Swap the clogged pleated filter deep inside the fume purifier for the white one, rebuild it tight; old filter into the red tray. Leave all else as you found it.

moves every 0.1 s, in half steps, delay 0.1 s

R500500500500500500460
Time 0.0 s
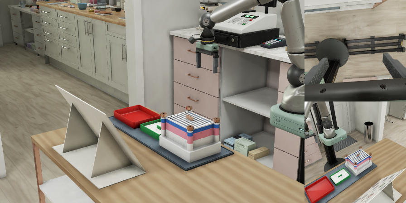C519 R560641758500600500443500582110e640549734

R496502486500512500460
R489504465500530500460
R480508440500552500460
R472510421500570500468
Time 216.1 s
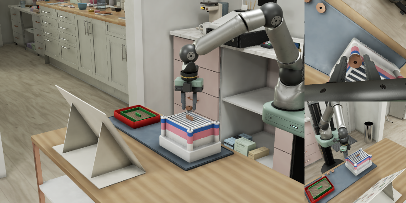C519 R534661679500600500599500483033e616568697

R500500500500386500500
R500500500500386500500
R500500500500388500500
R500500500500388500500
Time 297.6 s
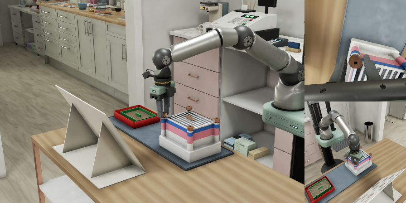C519 R507661660500600501550499587033e589591698

R499500502500388500500
R500500500500386500500
R500500500500386500500
R500500500500386500500
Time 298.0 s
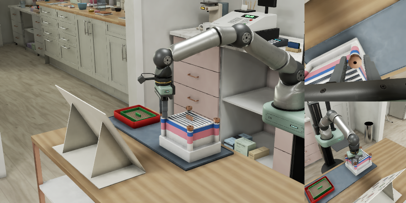C519 R508660660499600501467499594033e587590702

R500502500501388498500
R500500500501388498500
R500500500500388500500
R500500500500388500500
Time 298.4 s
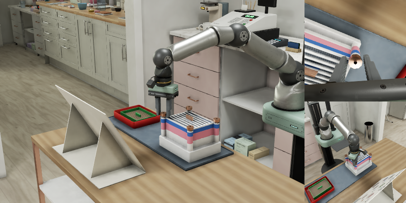C519 R507661660500600500407500537033e585590706

R501500498500386500500
R500502500498386499500
R499500502498386499500
R500500500500388500500
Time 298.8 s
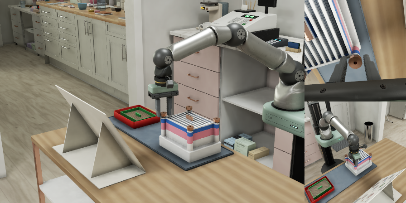C519 R508661660500600499412500453033e583591709

R500500500500388500500
R500500500500386500500
R499500502500386500500
R501500498500396500500
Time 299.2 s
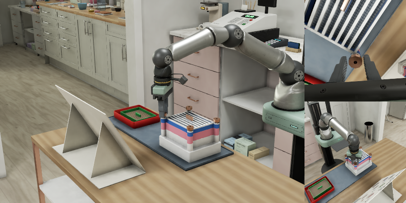C519 R508661660500600500479500402033e580592713

R500498500500436500500
R500500500500484500467
R500500500498544499500
R500500500500592500500
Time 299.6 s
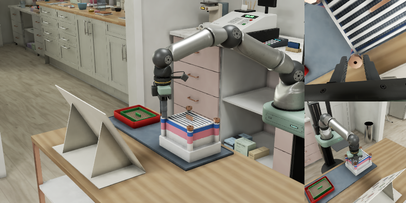C519 R508661660501600500512500401024e579593714

R500500500500610500500
R500500500500612500500
R500500500502614501500
R500500500502614501500
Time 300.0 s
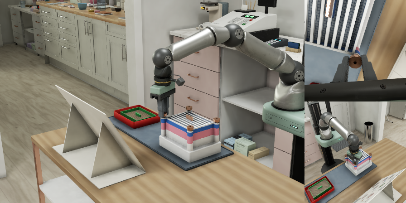C519 R508661660500600499435500424024e581592712

R500500500502614501500
R500500500502614501500
R500500500500614500500
R500500500500614500500
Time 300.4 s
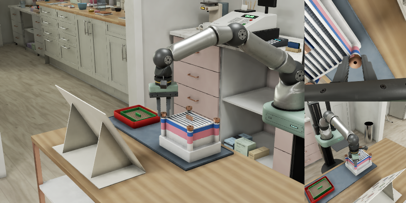C519 R508661660499600499400499501024e584590708

R500500500503612499500
R500500500500612500500
R500500500500614500500
R500500500500614500500
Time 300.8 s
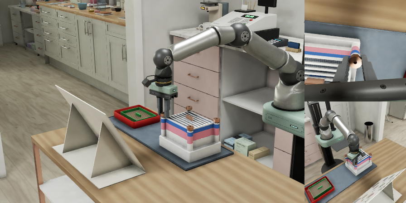C519 R508661660499600500435500576024e586590704

R500500500500614500500
R500500500500612500500
R500500500500614500500
R500500500500614500500
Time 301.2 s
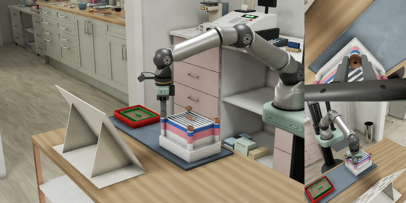C519 R508661660499600500515500599024e588590700

R500500500500614500500
R500500500500612500500
R500500500500612500500
R500500500500614500500
